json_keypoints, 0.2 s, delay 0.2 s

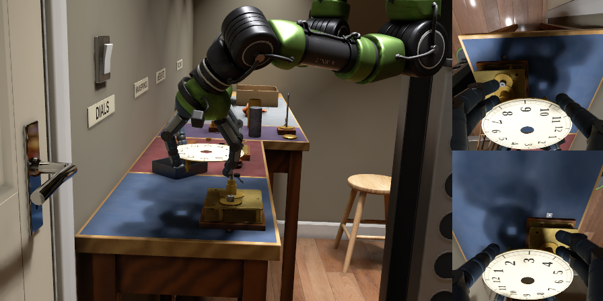R 416 165 120, 2 24 -97, -100 -7 -3, 75, tips 0 -47 145, 12 45 147, -12 45 146. L 424 293 120, 0 -24 -97, 98 -18 4, 75, tips 0 47 145, 12 -45 147, -12 -45 146. Base. Camera 417 1187 349, -4 -97 -23, -100 3 3
{"right": {"points": [413.7, 136.0, 236.3, 462.8, 168.3, 121.5, 368.5, 162.0, 118.4], "thumb": [0.0, -46.6, 145.5], "index": [11.5, 45.0, 146.7], "middle": [-11.5, 45.1, 146.0]}, "left": {"points": [424.1, 322.3, 236.7, 470.2, 284.5, 122.3, 377.1, 301.9, 118.4], "thumb": [0.0, 46.8, 144.9], "index": [11.5, -45.4, 146.7], "middle": [-11.5, -44.9, 146.3]}, "base": [0.0, 0.0, 0.000]}

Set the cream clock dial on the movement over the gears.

{"right": {"points": [365.8, 148.0, 201.1, 413.3, 180.5, 86.0, 320.6, 174.1, 83.5], "thumb": [0.0, -45.4, 145.3], "index": [11.5, 44.9, 146.8], "middle": [-11.5, 44.1, 147.0]}, "left": {"points": [376.0, 332.8, 201.2, 420.3, 294.8, 86.5, 328.9, 312.1, 83.3], "thumb": [0.0, 46.6, 145.8], "index": [11.5, -45.3, 146.8], "middle": [-11.5, -43.2, 146.2]}, "base": [0.1, 0.1, 0.000]}
